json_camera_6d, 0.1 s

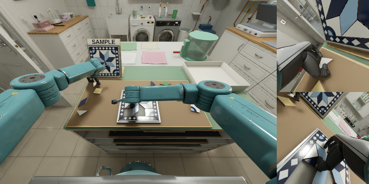R -40 62 589, -2 67 75, 0 -75 67, 23, tips 17 21 107, 17 74 108, 6 44 67. L -333 -62 713, 0 66 75, 91 31 -27, 16, tips 17 -25 106, 17 -69 107, 6 -44 70. Base. Head 0 49. Camera 510, 0 -66 -75
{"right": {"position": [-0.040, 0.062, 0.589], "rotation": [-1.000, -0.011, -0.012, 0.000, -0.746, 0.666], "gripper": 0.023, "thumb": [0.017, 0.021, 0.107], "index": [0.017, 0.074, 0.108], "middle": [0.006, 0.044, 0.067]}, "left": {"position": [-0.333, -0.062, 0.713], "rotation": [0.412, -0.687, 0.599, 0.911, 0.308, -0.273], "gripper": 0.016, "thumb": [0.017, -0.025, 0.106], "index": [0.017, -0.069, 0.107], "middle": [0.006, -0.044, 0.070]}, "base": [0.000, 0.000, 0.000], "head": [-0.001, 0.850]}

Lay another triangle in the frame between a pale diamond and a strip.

{"right": {"position": [-0.040, 0.057, 0.583], "rotation": [-1.000, -0.011, -0.012, 0.001, -0.746, 0.666], "gripper": 0.024, "thumb": [0.016, 0.020, 0.107], "index": [0.017, 0.074, 0.108], "middle": [0.006, 0.044, 0.072]}, "left": {"position": [-0.333, -0.062, 0.713], "rotation": [0.412, -0.687, 0.599, 0.911, 0.308, -0.274], "gripper": 0.001, "thumb": [0.018, -0.036, 0.102], "index": [0.018, -0.060, 0.103], "middle": [0.006, -0.044, 0.067]}, "base": [0.000, 0.000, 0.000], "head": [-0.004, 0.850]}
